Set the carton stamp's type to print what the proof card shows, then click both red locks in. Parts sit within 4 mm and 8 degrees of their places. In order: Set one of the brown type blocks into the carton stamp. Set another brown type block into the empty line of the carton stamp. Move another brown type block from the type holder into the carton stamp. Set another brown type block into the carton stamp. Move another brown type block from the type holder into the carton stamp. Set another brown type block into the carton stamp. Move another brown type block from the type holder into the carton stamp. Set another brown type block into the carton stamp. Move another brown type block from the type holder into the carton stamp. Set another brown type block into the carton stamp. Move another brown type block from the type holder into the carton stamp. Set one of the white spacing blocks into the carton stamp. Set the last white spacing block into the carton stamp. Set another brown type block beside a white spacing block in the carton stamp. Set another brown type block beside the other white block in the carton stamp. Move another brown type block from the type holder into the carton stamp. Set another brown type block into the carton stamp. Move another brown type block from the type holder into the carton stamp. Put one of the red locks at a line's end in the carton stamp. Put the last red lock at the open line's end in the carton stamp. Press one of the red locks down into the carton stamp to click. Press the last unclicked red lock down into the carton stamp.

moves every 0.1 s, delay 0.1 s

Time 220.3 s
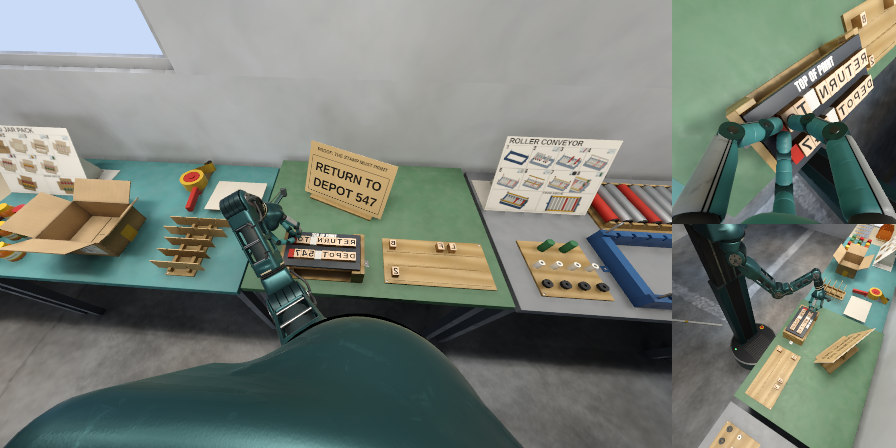C554 R464655352552585498538474411009t500489650i513507652m489506651e473629288

R501501498t500493504m497502503
R501495498t500493504m496502503
R500491499t500493503
R500492500t500495502m499501500
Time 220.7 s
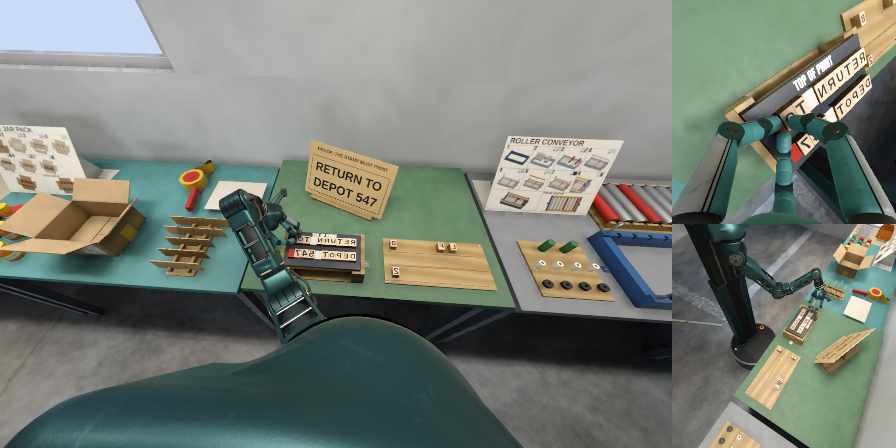C554 R465654351552585497538473412013t500485653i513507652m487507653e474629287

R500495500t500501499m501500499
Rt500503498
Rt500504498
Rt500500499i502501500m499501499
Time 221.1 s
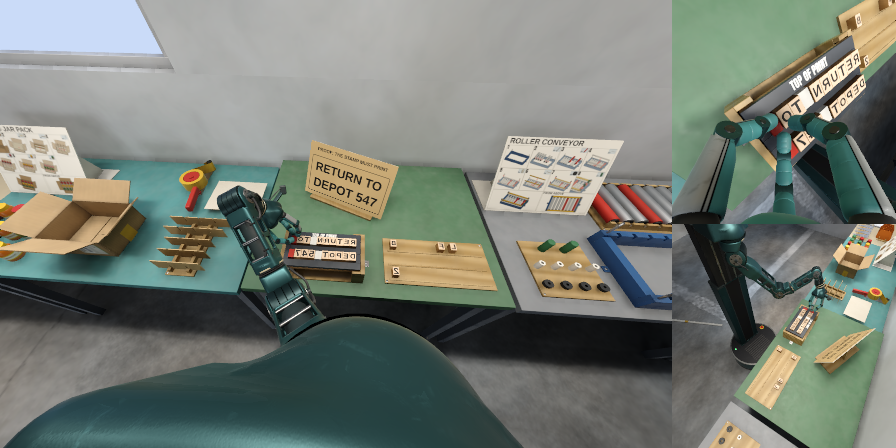C554 R464651351552585497538473412015t500483653i513507652m487508653e473628288

R501494499503500500500t500494500i507504500m494503500
R501486498507500500500t500488500i511506500m489506500
R501476491509500499500t500484500i514508500m486508500
R501469483510500499500t500483500i516509500m484509500
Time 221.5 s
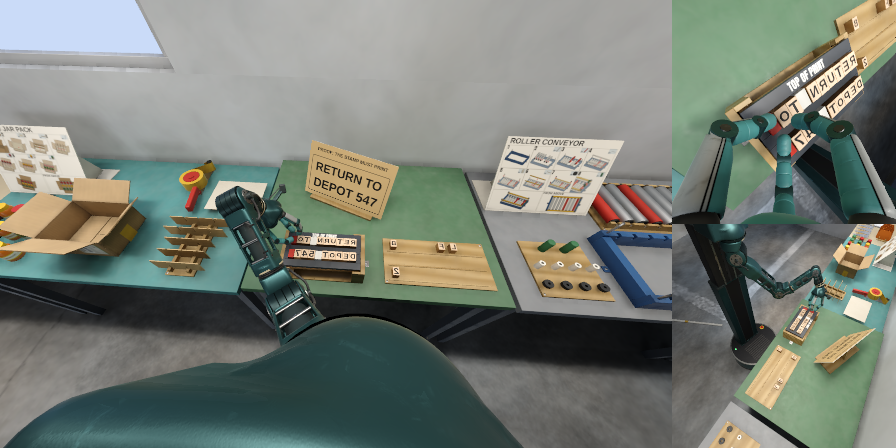C554 R465649351552585501538477410026t500478652i518511652m482510652e473629287

R501466477510500499500t500483500i516509500m484509500
R502467474509500499500t500487500i513507500m487507500
R502474477508501499500t500492500
R501482483506501499500
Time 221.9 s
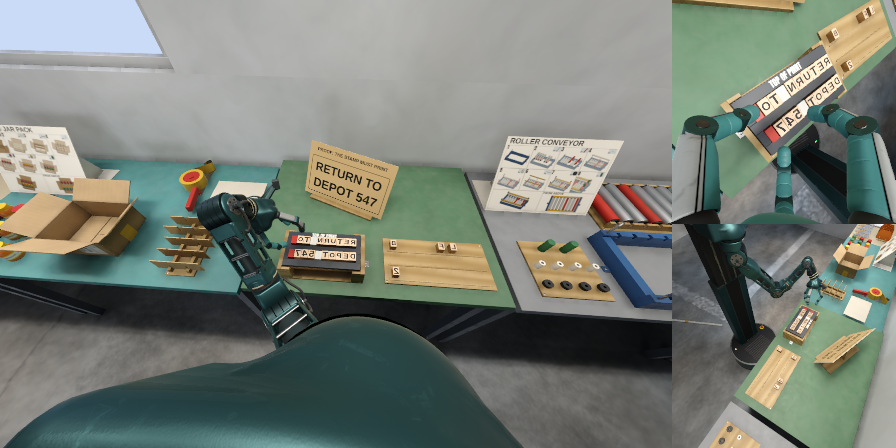C554 R465635342553584513539490408068t500457652i536521652m464521653e471631282

R501490491504500499500
R500497497501500499500
R500500500
hold
